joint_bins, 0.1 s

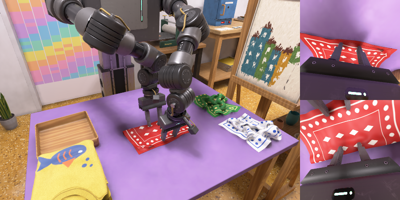R joints 83 -8 -124 101 -64 -27 20, 418 -1 816, 26 0 -97, 0 -100 0, 44. L joints 82 -13 -129 47 -62 31 -24, 525 8 817, -25 0 -97, 0 -100 0, 44. Torso joints 790. Base. Camera 1002 -319 1335, -76 39 -52, 45 89 0

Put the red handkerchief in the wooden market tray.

128 128 128 128 128 128 128 103 128 128 128 128 128 128 128 102 128 128 128 128
